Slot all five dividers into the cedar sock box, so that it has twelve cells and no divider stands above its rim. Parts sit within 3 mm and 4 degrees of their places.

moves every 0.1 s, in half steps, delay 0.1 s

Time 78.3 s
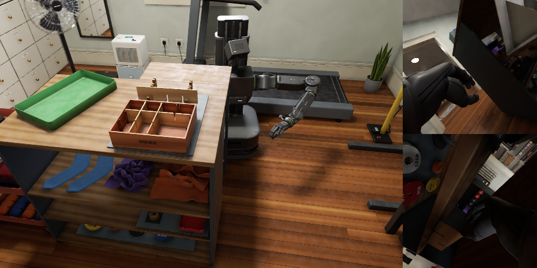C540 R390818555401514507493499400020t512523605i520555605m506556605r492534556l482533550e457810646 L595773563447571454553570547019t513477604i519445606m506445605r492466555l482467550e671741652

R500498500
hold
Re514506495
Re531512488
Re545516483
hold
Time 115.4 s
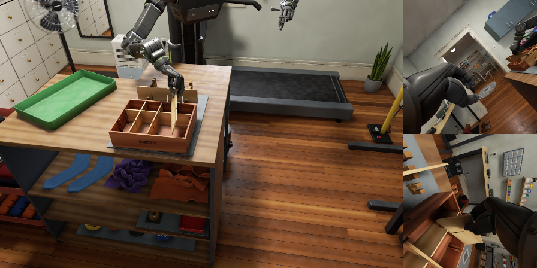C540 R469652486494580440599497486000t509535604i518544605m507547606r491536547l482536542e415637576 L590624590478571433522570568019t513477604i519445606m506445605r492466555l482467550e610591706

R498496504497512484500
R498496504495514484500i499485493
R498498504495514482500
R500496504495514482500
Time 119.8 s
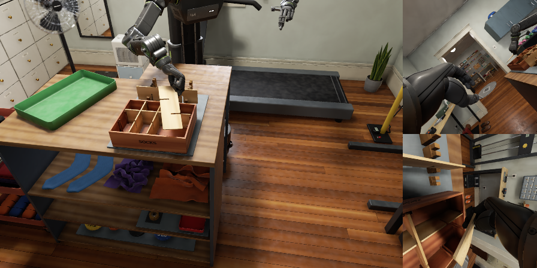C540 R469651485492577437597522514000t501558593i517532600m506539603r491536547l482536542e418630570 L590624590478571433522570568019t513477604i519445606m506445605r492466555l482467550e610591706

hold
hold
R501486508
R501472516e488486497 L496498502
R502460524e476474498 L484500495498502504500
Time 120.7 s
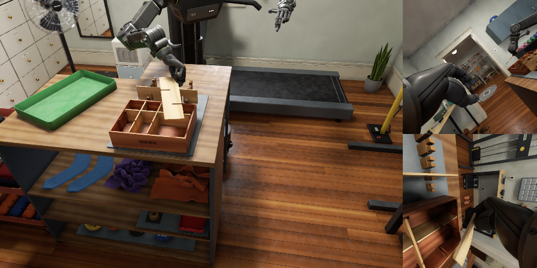C540 R471642492494577437596521516000t501558593i517532600m506539603r491536547l482536542e411624571 L582625586472566430519575563019t513477604i519445606m506445605r492466555l482467550e612597702

R513480573505484492500 L390518444476510524500
R512484579505482492500 L384520439474508526500e493604411
R512488583505480492500 L382520437474508528500
R514490583505480492500 L381522435474508528500
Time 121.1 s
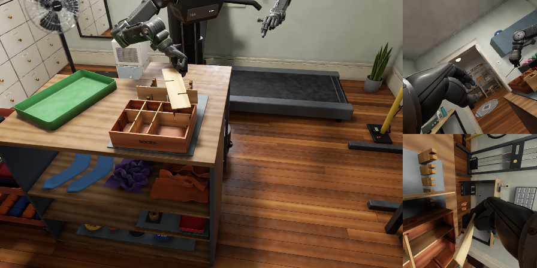C540 R473640503501578438595518524000t501558593i517532600m506539603r491536547l482536542e406623574 L565627576461553425512584553019t513477604i519445606m506445605r492466555l482467550e612610692

R514490583505480490500 L381522435474508526500
R514490583505480490500 L378522437474510526500
R514490583505480490500 L378520437474510526500e441576383
R516490583505480490500 L376520437474510526500e429570382
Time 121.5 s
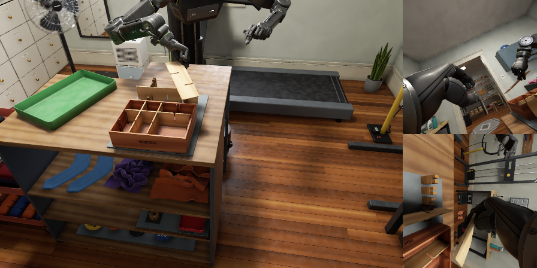C540 R477638518514579440592512537000t501558593i517532600m506539603r491536547l482536542e397621580 L542631563448532421499593538019t513477604i519445606m506445605r492466555l482467550e604628669

R516490583507480490500 L379520435474510526500e417564383
R516490583507480492500 L378520437474510526500e404558386
R514490585505480492500 L380520439474508524500e396548392
R516490585505480490500 L390518444478508520500
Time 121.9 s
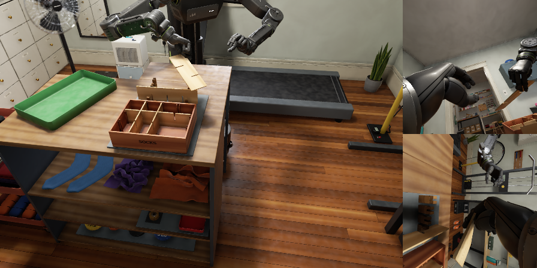C540 R480637532524580445588506547000t501558593i517532600m506539603r491536547l482536542e391618584 L522634552441511420486596524019t513477604i519445606m506445605r492466555l482467550e589639650

R514490581505482490500 L402514448483506515500
R513492569505484492500 L417510454
R510492555502486494500 L431508459496502504500
R507496535 L444506466
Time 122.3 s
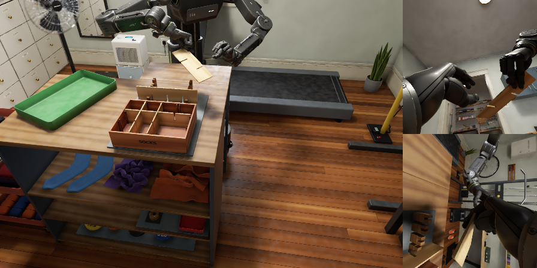C540 R482635544532580449583501555000t501558593i517532600m506539603r491536547l482536542e387614587 L507636543438501422480596517019t513477604i519445606m506445605r492466555l482467550e574643638

R505496518 L458504473
L473500484
L486498493
hold
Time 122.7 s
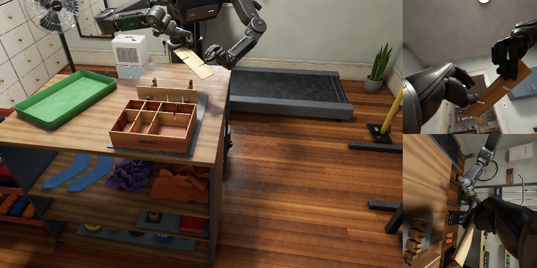C540 R482635546534579450582501557000t501558593i517532600m506539603r491536547l482536542e386614587 L501637539438501422480596517019t513477604i519445606m506445605r492466555l482467550e568643634

hold
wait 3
L504498506
hold
hold
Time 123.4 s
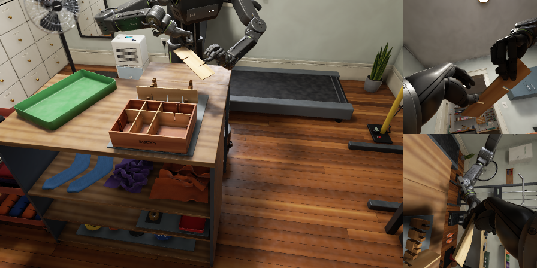C540 R482635546534580450582501557000t501558593i517532600m506539603r491536547l482536542e386614587 L502637539438501422480596518019t513477604i519445606m506445605r492466555l482467550e568643634

hold
hold
L492498497498500502500
L484498493496500502500
L477500486496500502500
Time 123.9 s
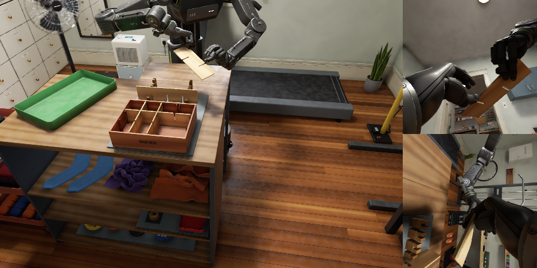C540 R483635546534580450582501557000t501558593i517532600m506539603r491536547l482536542e386614587 L501637538438500422479596517019t513477604i519445606m506445605r492466555l482467550e566643633

L475500484
L473500482
L473500482
L475502484
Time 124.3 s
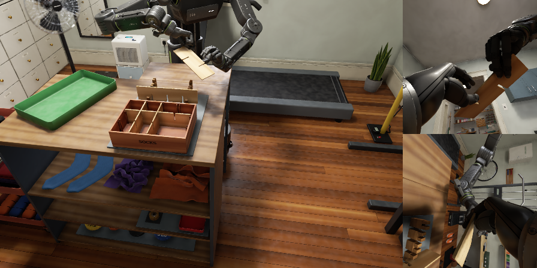C540 R482635546534580450582501557000t501558593i517532600m506539603r491536547l482536542e386614587 L496637535438499422479597515019t513477604i519445606m506445605r492466555l482467550e560642630

L479500486
L484500493e479490484
hold
L498498502
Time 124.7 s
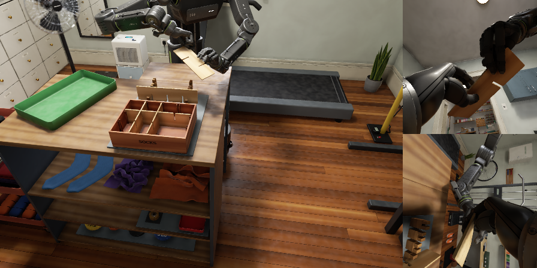C540 R482635546534580450582501557000t501558593i517532600m506539603r491536547l482536542e386614587 L493638532438499422479597516019t513477604i519445606m506445605r492466555l482467550e557641628

hold
hold
Lt500496500i501506500m500505500
hold
Lt500496500i500506499m500505500
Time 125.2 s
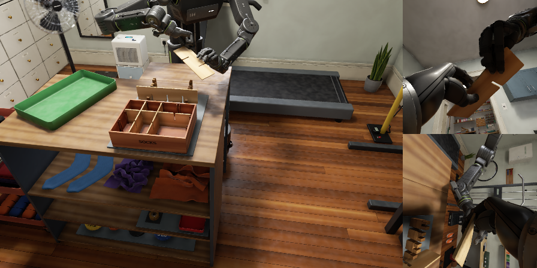C540 R482635546534580450582501557000t501558593i517532600m506539603r491536547l482536542e386614587 L493638532438499422479597516013t513474604i520448606m506448605r492466555l482467550e557641628

Lt500496500i500507499m500505500
Li500506500m500505500
Lt500496500m500505500
Lt500496500i500505500m500505500
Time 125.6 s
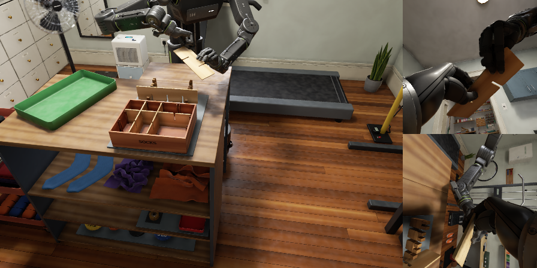C540 R482635546534580450582501557000t501558593i517532600m506539603r491536547l482536542e386614587 L493637532438499422479597516004t513471604i520455606m506454605r492466555l482467550e557641628

Lt500496500m500505500
Lt500495498i499504498m499503498l501500500
Lt501483493i497509496m499507495r500500498l501500499
Lt503472486i495514493m498511492l501500498
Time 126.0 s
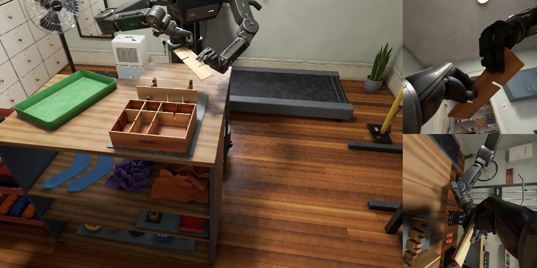C540 R482635546534580450582501557000t501558593i517532600m506539603r491536547l482536542e386614587 L493637532438499422479597516000t513469604i521457605m505456605r492466555l482467550e557641628

Lt504470484i495515492m499513492r500500497
Li494516492l500500498
Lr500500498l500500498
Lm499514492r500500498
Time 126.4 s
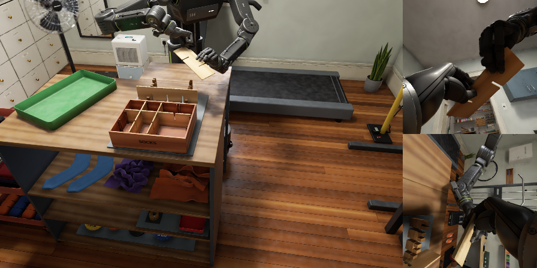C540 R482635546534580450582501557000t501558593i517532600m506539603r491536547l482536542e386614587 L493637532438499422479597516000t513467604i521457605m504456604r492466552l482467547e557641628

Lr500500498l501500498
hold
Li494516492r500500498l500499498
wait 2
R509496513t512505499i499500500m498492495l500499501 Li495517492r500499499l500499499
R518492521t511492506i502507503m499500499r500498502l500500502
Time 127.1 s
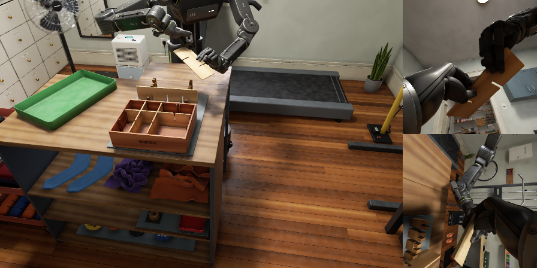C540 R482635546534580450582501557000t501558593i517532600m506539603r491536547l482536542e386614587 L493637532438499422479597516000t512467604i520457605m505457605r492467549l482466544e557641628

R528486530500500500500t510474511i503518505m500511502r500499504l501498505
R530478534t511470511i503519504m501513502r500499505
R520460532t511469510m501515502r500499504l500499503 Li496517491r500499499l500500499
R508440527t508476507i500509501r500500502
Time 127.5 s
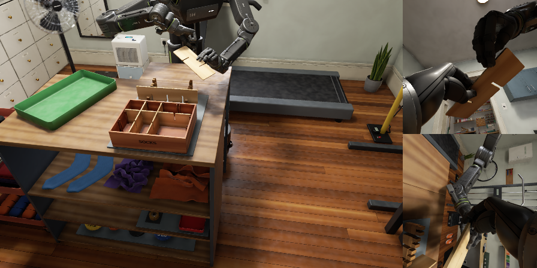C540 R487633550534580450582501557000t502541600i520549605m506548605r491535551l482534547e389616585 L493638532438499422479597516000t512467604i519457606m505457605r492466548l482465544e557641628

R497424520500500498500t506488502m499505500r500500502l500500501
R491422513502504496500r500500502l500500501
R480442497507512488500t503499500
R474470478511522481500r500500502l500500501
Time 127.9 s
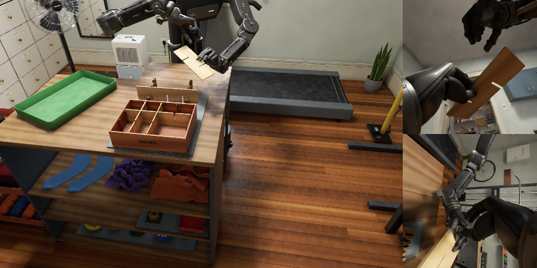C540 R486621553534580450583499556020t512523604i520555605m506556605r491534554l481534548e389612584 L493637532438499422479597516000t512467604i519457605m505457605r492465547l482465543e557641628

R469492466514528475500
R467502459512530471500r500500501
R465508455514532471500l501500501
R463510453514534471500
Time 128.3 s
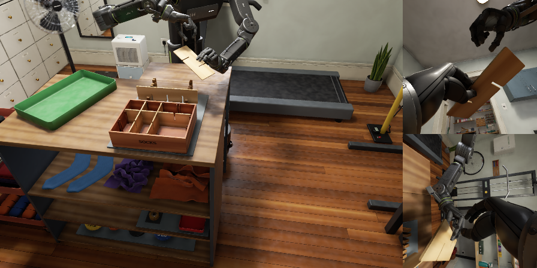C540 R481619547538578451589482541020t512523604i520555605m506556605r491534555l481534549e384616591 L493637533438499422479597516000t512467604i519457605m505457605r492465547l482465543e557641628

R461512455514534471500
R461512455514534471500l500499501
R463512457514532471500
R465512455514532471500
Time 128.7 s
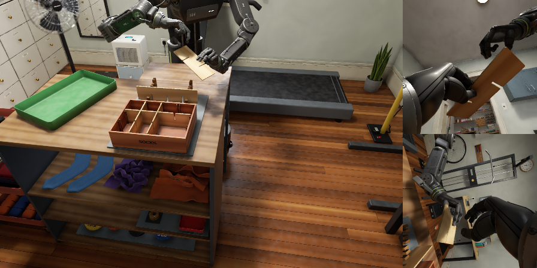C540 R475621539542576450591463521020t512523604i520555605m506556605r491534555l482533550e386630597 L493638532438499422479597516000t512467604i519457605m505457605r492465547l482465543e557641628

R465512455514534473500
R465512455516534473500
R463510457516534471500e506534527
R465510457514532471500
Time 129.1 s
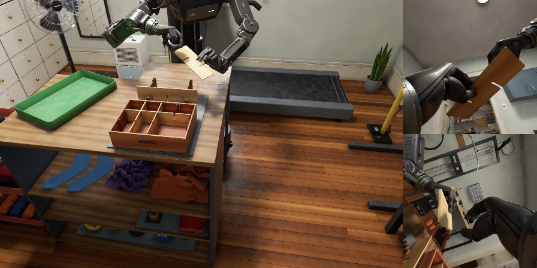C540 R468623530545573449585447500020t512523604i520555605m506556605r491534555l482533550e388637602 L493638532438499422479597516000t512467604i519457605m505457605r492465547l482465543e557641628

R465510457514532471500
R465510457514532471500
R465510457514534471500
R465512457514534471500
